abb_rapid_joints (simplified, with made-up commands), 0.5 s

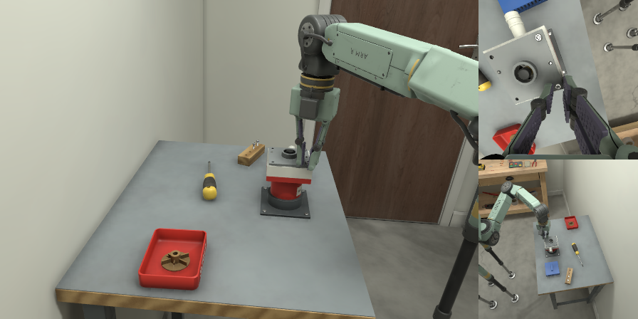R joints -54 111 72 120 63 94 50, 600 -77 139, 0 0 -100, -86 50 0, 15. Torso joints 584. Base. Camera 820 630 473, -10 -90 -43, -100 9 4
MoveAbsJ [-53.8,111.0,71.9,119.6,62.9,94.4,50.0], v10, fine, tool0;
g_MoveTo 14.9;
Set_torso [584.3];
Set_base [0.0,0.0,0.0];

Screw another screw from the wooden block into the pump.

MoveAbsJ [-54.7,112.1,71.9,120.7,61.9,93.4,-19.1], v20, fine, tool0;
Set_base [-0.2,0.1,0.0];
